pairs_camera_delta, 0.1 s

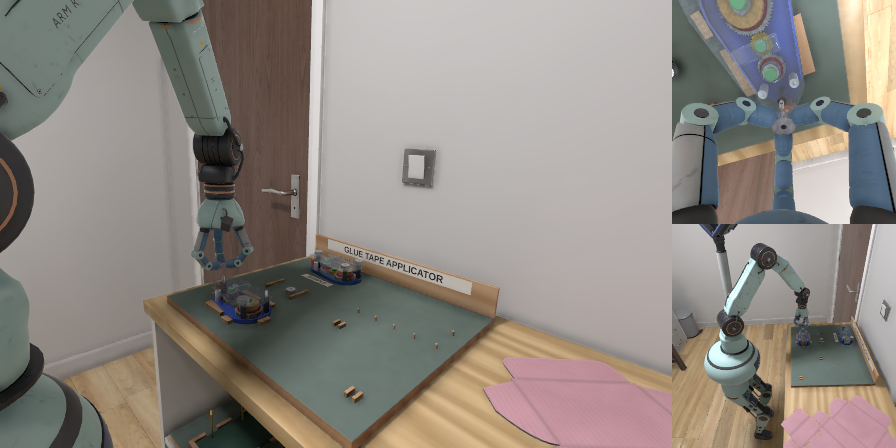R -242 92 757, -4 98 22, -100 -6 8, 16, tips 0 -17 131, 14 7 132, -14 8 132. Base. Camera 357, 4 -97 -23

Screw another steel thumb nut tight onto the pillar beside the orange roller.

position x=+0 y=+4 z=+1 rotation rx=+0.0 ry=+0.1 rz=+0.0 grip=-15 thumb thumb_x=+0 thumb_y=+4 thumb_z=-2 index index_x=-6 index_y=-3 index_z=-3 middle middle_x=+7 middle_y=-3 middle_z=-4 | base forward=+0 left=+0 turn_left=+0.0
